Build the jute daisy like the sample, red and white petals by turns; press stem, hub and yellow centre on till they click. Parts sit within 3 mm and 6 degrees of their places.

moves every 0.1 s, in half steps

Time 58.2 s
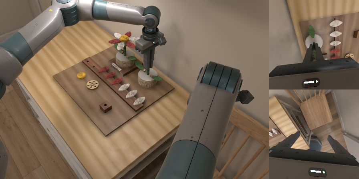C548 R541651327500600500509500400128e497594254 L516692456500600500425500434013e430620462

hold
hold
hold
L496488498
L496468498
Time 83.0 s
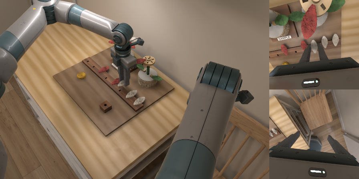C548 R541651327500600500509500400128e497594254 L488701441500600499560500420030e408623470

L499426493500592500500e501478498
L501420492500610500500
L505418493502618501500
L514418493502620501500
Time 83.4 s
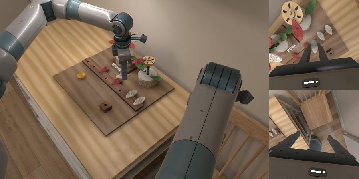C548 R541651327500600500509500400128e496594255 L488689440500600499508499400030e408620470

L521420496500622500500
L534424497500622500500e538470487
L541432500500622500500e546470484
L554442501500622500500e556470480
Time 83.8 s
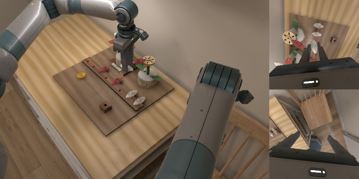C548 R541651327500600500509500400128e496594255 L493676440500600499443499418030e413616468

L561454504501622498500e561476478
L571470506501622498500e565480475
L572484508501622498500
L566500508501616498500
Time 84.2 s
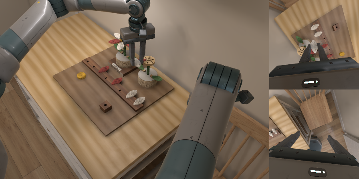C548 R541651327500600500509500400128e497594254 L504671441499600499404499473030e423612464

L555510508501604498500
L535516504501580498500
L521514502501556498500
L507510499501532498500
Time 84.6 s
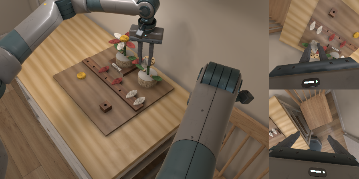C548 R541651327500600500509500400128e496594254 L512673442499600500403499522030e429613462

hold
hold
hold
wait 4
L497498501
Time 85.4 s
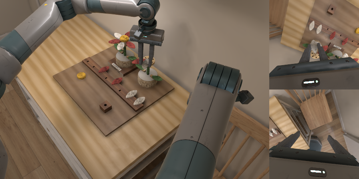C548 R541651327500600500509500400128e496594254 L512674442500600500404500529030e429613462

L500498504
L501500509
L502500512500502500500
L501502509
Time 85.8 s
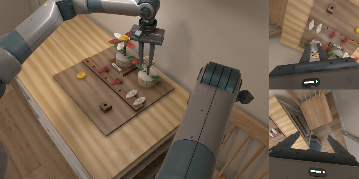C548 R541651327500600500509500400128e496594254 L512674444500600500404500529030e429614462

L500504504
L498508499
L499510497
L499512497e508500497
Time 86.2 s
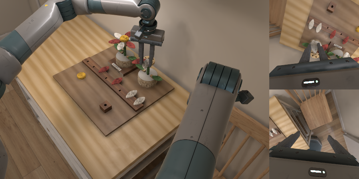C548 R541651327500600500509500400128e496594254 L513676444500600500404500529030e429614462

L499512497
L499512497
L497512497
L496512498
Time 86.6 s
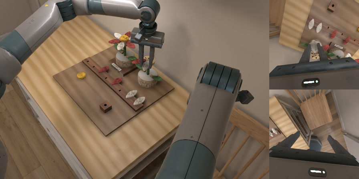C548 R541651327500600500509500400128e496594254 L513679444500600500404500529030e429614462

hold
hold
hold
L499498497500500500510
L499498497500500500509
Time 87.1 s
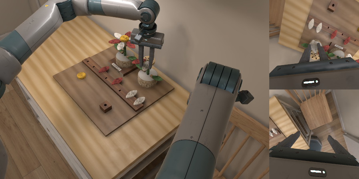C548 R541651327500600500509500400128e496594254 L513679444500600500404500529032e429615462

hold
hold
L497486497
L497466497
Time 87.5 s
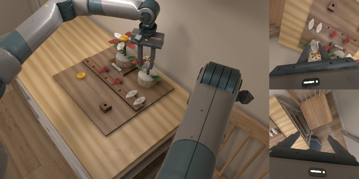C548 R541651327500600500509500400128e496594254 L513679444500600500404500530039e429615462

L488450504500502500500
L467444512500504500500
L437456526500510500500
L406478539500518500500
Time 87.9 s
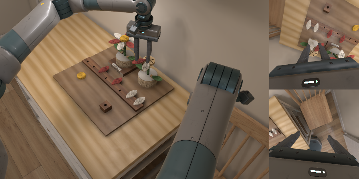C548 R541651327500600500509500400128e496594254 L507671447500600500405500533039e425613463

L384500549500526500505e395524539
L374518554500530500500e383532538
L373532556500530500500e376536533
L376544554499530502500
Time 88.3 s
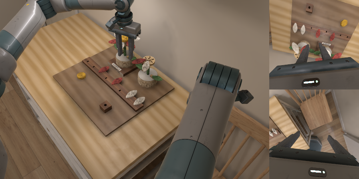C548 R541651327500600500509500400128e497594254 L487674456501600500412501548044e406618470

L380554554499530502500
L386562555499530502500
L395574556500530500500
L404588553500530500500
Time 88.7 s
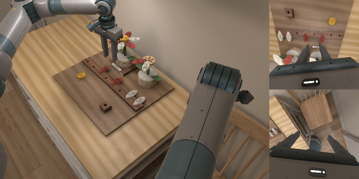C548 R541651327500600500509500400128e497594254 L469685466500600500421501562044e386626473

L422594548500530500500
L445594538502528501500
L469582528502522501500
L487560516502516501500
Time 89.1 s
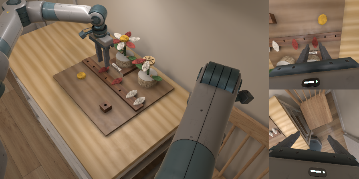C548 R541651327500600500509500400128e497594254 L461701472500600500432500573044e376630472

L496538509500510500500
hold
hold
hold
hold
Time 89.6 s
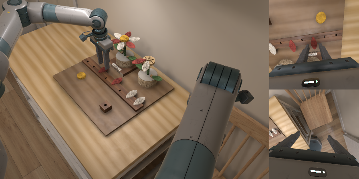C548 R541651327500600500509500400128e497594254 L461704473500600500434500575044e375630472

hold
L499498497
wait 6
L499510497500502500500
L499522497500504500500
L498530499
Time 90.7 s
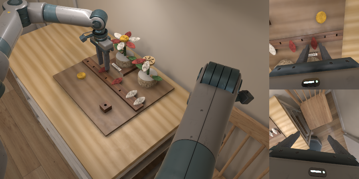C548 R541651327500600500509500400128e497594254 L461706473500600500435500576044e376630472

L498528499
L498520499
hold
hold
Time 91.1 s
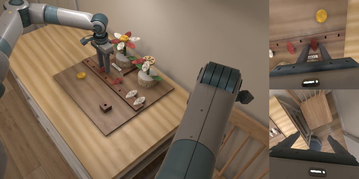C548 R541651327500600500509500400128e497594254 L461710473500600500435500576044e376630472

L499498497501500498476
L499498497
hold
hold
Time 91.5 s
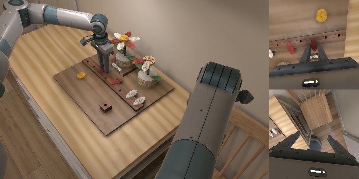C548 R541651327500600500509500400128e497594254 L461710473500600500435500576030e376630472

L498496499
L498490499
L498478499
L499462497
L497448497500498500500
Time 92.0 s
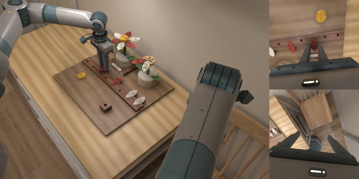C548 R541651327500600500509500400128e497594254 L461707473500600500435500576030e375630472

L493442491500486500500
L489438485500468500500
L488432478500438500500e496504498
L489426474499412502500e503502499
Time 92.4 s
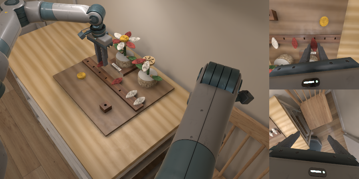C548 R541651327500600500509500400128e497594254 L459697471501600500420501560030e374630472

L497422471499396502500e513498499
L506420470499388502500e523490501
L517420468500384500500e535486504
L526424468500384500500
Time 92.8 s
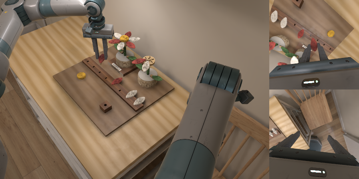C548 R541651327500600500509500400128e496594255 L461684466501600500400501502030e375629472

L537428468500384500500
L546434467499384502500
L552438469499382502500
L558444470500382500500
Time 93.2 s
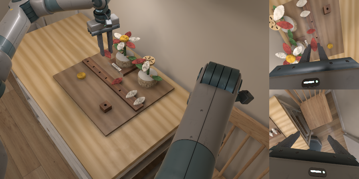C548 R541651327500600500509500400128e496594255 L468674461500600500420500440030e385626473

L562448471500382500500e574464494
L568454472500384500500e575458492
L570458473500384500500e580462490
L574462474502384501500e582464486
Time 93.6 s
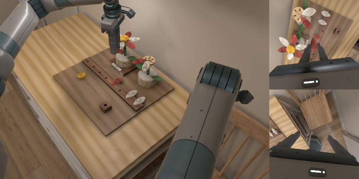C548 R541651327500600500509500400128e497594254 L480667457500600500473500404030e396620472

L575466477502384501500e580466484
L576470478501384498500
L578474478501382498500
L579480477501382498500
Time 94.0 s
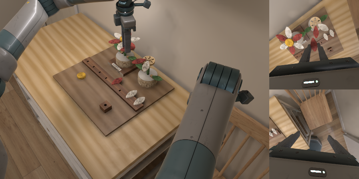C548 R541651327500600500509500400128e497594254 L492662454500600500537500407030e409615469

L581486477501382498500
L581490477501384498500e582472469
L582496480501384498500e578476468
L581500482501384498500e580474464
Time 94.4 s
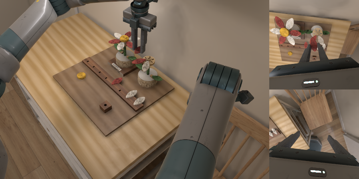C548 R541651327500600500509500400128e496594254 L506661451500600500586500450030e422610464

L581508482501384498500
L579518483501384498500
L572530482501384498500
L564540486501384498500
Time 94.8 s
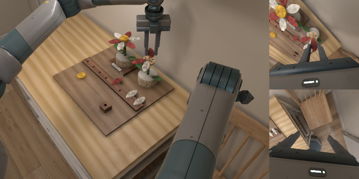C548 R541651327500600500509500400128e496594254 L519665448500600500599500513030e434608458

L550546488501390498500e552512474
L534548492501400498500e536512482
L518540494501424498500e522510490
L505528498500446500500
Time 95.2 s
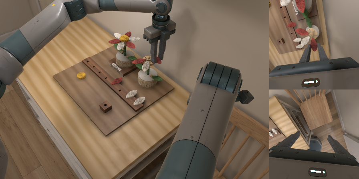C548 R541651327500600500509500400128e496594254 L525673447500600500579500561030e440610455

L501514498500470500500
hold
hold
hold
L497496497
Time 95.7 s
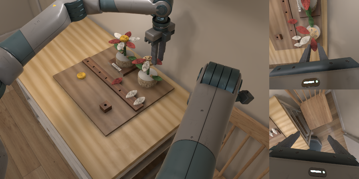C548 R541651327500600500509500400128e496594254 L525674447500600500573500568030e440611455

hold
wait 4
L499500497
L499504497501502498500
L497508497
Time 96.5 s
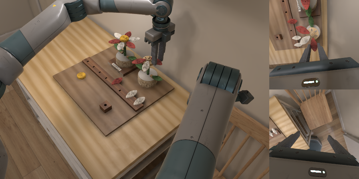C548 R541651327500600500509500400128e496594254 L525675447500600500573500568030e440611455

L497512497
L496512498
L498514499
L498512499
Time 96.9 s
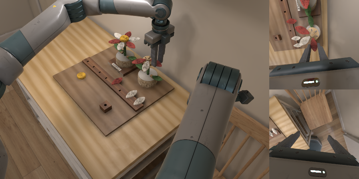C548 R541651327500600500509500400128e496594254 L525677447500600500574500568030e440612456

L499512497
L499510497
L497508497
hold
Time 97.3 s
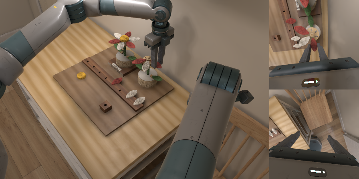C548 R541651327500600500509500400128e496594254 L525679447500600500574500568030e440613456

hold
L498498499
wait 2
L499498497500500500510
L499498497500500500509
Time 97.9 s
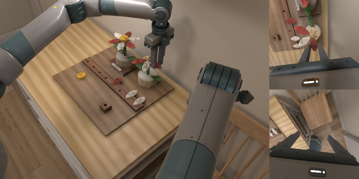C548 R541651327500600500509500400128e496594254 L525679447500600500574500568040e440613456

hold
hold
L497486497
L496466498
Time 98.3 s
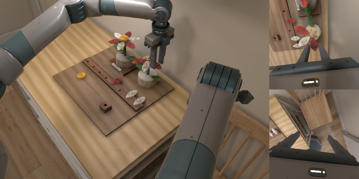C548 R541651327500600500509500400128e496594254 L525679447500600500574500568039e440613456

L489450491500506500500
L468444478500518500500
L441452458500538500500
L412468440500564500500e442492530
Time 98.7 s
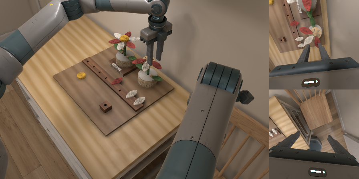C548 R541651327500600500509500400128e496594254 L520671443500600500581500558039e437611457

L395490428500586500505e432500534
L384516424500598500500
L389544428499602502500
L402574438499604502500
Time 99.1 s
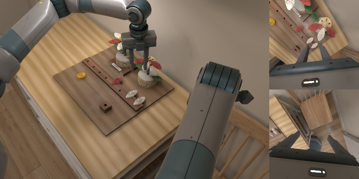C548 R541651327500600500509500400128e496594254 L502674432501600501600499508044e424612464

L426598454499604502500
L452620474499604502500
L479624493499602502500e496538505
L500614506499594502500
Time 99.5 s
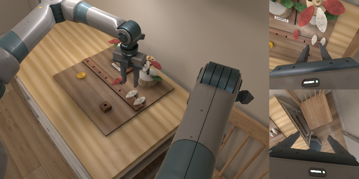C548 R541651327500600500509500400128e496594255 L495693428500600500588500452044e419620466

L510590513499580502500
L512562512500560500500
L509538510500538500500
L505518504501520498500
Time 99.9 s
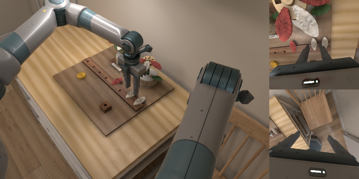C548 R541651327500600500509500400128e496594255 L497704430500600500567500426044e421623466

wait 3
L499496497500500500500
hold
hold
L499510497
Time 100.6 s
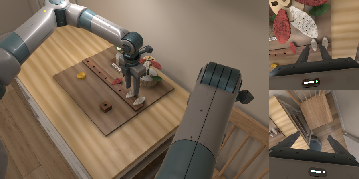C548 R541651327500600500509500400128e496594255 L497704431500600500566500425044e421623466

L499522497500502500500
L496530498
L496528498
L496520498
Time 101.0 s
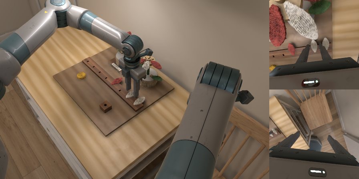C548 R541651327500600500509500400128e496594255 L497709431500600500565500424044e421625466

L499512497
hold
hold
hold
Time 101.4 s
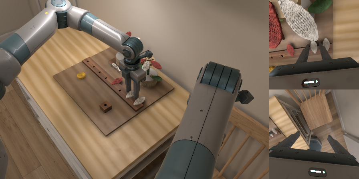C548 R541651327500600500509500400128e496594255 L497710430500600500565500424044e422625466

L498496499500500500476
hold
hold
hold
L497494497
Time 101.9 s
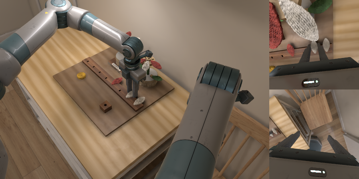C548 R541651327500600500509500400128e496594255 L497710431500600500565500424030e422625466

L497484497
L499470497
L499454497
L494436493
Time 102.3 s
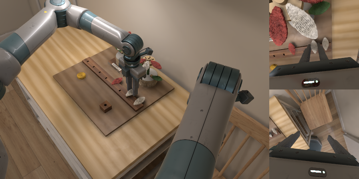C548 R541651327500600500509500400128e496594255 L497706430500600500565500424030e421625466

L484420487500504500500
L481400483500510500500e491464501
L484378487500518500500
L501364503499522502500
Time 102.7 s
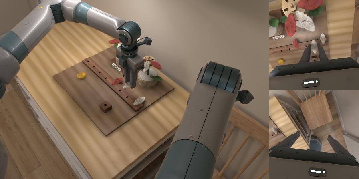C548 R541651327500600500509500400128e496594255 L495689429501600500560499420030e419620467

L524364521499526502500
L549378544501526503500
L570396561502526501500
L585418576503526499500
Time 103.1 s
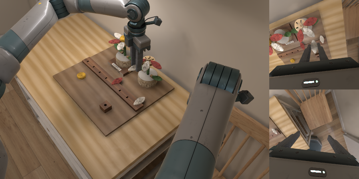C548 R541651327500600500509500400128e496594255 L504670436499600499548500412030e423613464

L597440586501526498500e571470465
L602466592501526498500e580474458
L607490596503526499500e595486448
L598518588503526497500e590504451
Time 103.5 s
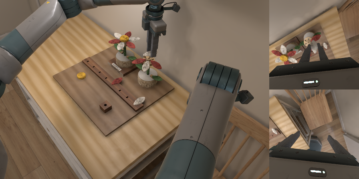C548 R541651327500600500509500400128e497594254 L520665451499600498534499406030e434609458

L580542572503524497500e581518456
L555552551503520497500
L531548530503514497500
L512534514
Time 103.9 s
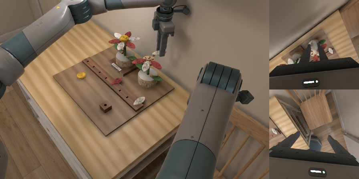C548 R541651327500600500509500400128e496594254 L530672459500600499524499403030e444612453

L503518503503504499500
hold
hold
hold
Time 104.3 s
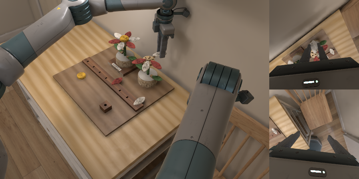C548 R541651327500600500509500400128e496594254 L530674460500600500523500403030e445613453

hold
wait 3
L497500497
L493504497
L491506496
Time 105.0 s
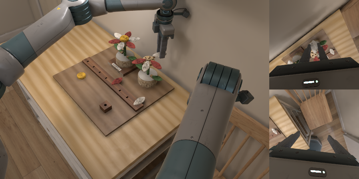C548 R541651327500600500509500400128e496594254 L530675459500600500523500403030e445613453

L491508496
L493510495
L495512496
L497512497
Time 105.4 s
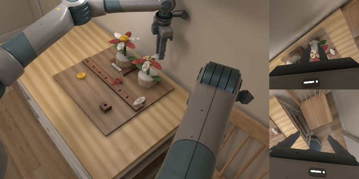C548 R541651327500600500509500400128e496594254 L529677459500600500523500403030e444614454

L496512498
L498512499
L498512499
hold
